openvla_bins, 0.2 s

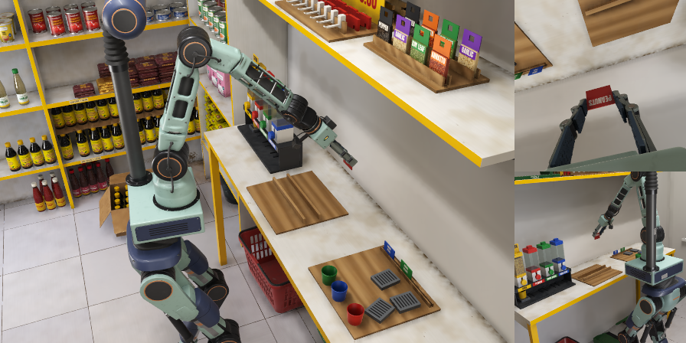R 291 -52 1790, 65 48 59, -34 -51 79, 57. Base. Camera 1226, -3 -83 -56

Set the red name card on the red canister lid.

113 101 148 128 128 128 98 128 128 128
